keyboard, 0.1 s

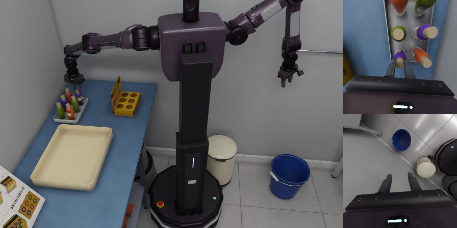R 665 1067 1477, 19 97 17, -79 26 -56, 44. L -608 1194 1585, 0 100 0, -97 0 25, 22. Base. Camera 2109, 0 66 75, 100 1 0

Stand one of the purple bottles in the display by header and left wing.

L> r12 q1 x12
